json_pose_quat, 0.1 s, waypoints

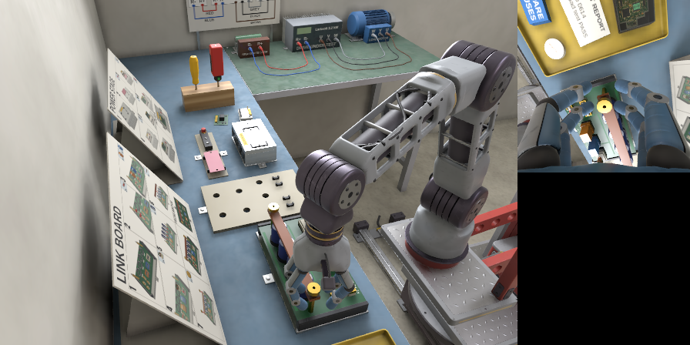R 816 220 103, 2 7 -100, 96 -28 0, 32, tips 18 -24 146, 18 24 147, -18 23 147, -18 -24 147. Base. Camera 1037 591 715, -23 -75 -62, -96 29 0
{"arm": {"position": [0.816, 0.220, 0.103], "rotation": [0.020, -0.799, -0.600, -0.028], "gripper": 0.032, "thumb": [0.018, -0.024, 0.146], "index": [0.018, 0.024, 0.147], "middle": [-0.018, 0.023, 0.147], "ring": [-0.018, -0.024, 0.147]}, "base": [0.000, 0.000, 0.000]}

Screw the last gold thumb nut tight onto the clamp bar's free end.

{"arm": {"position": [0.804, 0.220, 0.103], "rotation": [0.028, -0.535, -0.844, -0.019], "gripper": 0.033, "thumb": [0.018, -0.025, 0.146], "middle": [-0.018, 0.024, 0.146]}}
